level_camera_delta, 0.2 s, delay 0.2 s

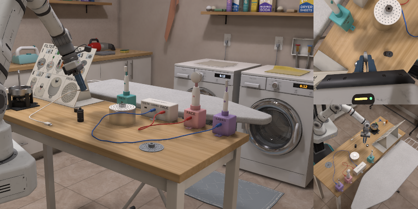R -309 314 1500, 37 93 0, 1 -1 -100, 12. Base. Camera 434, 0 25 97, 100 -2 0

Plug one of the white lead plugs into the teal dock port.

R554514537501446499488
